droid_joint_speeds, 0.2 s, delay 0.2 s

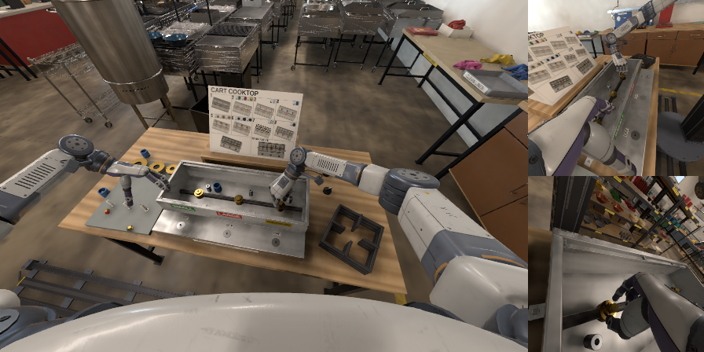R joints 62 23 -89 65 109 -72 -98, 500 -73 862, 0 -1 -100, -64 76 0, 16, tips 14 25 124, 17 68 125, 7 44 66, -10 42 59, -22 41 53. L joints 38 67 -43 77 119 -87 -52, 442 391 1012, -44 -23 -87, -47 88 0, 96, tips 15 12 123, 21 -106 124, 4 -106 125, -13 -107 122, -28 -104 102. Torso joints 820. Base. Head 0 52. Camera 125 0 1524, 62 0 -79, 0 -100 0

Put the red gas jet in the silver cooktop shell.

[0.09, 0.19, 0.08, 0.42, -0.05, 0.15, 0.40, 0.82, 0.000, 0.000, 0.000, 0.000, 0.000, 0.000, 0.000, -0.001, -0.005, 0.000, 0.001, 0.005, -0.003, 0.000, 0.005, -0.01, 0.01, 0.00, 0.01, 0.00, 0.01, 0.00, 0.00, 0.000, 0.000, 0.000, 0.000, 0.000, 0.000, 0.000, 0.000, 0.000, 0.000, 0.000, 0.000, 0.000, 0.000, 0.000, 0.000, 0.000, 0.000, 0.00, 0.00, 0.00]
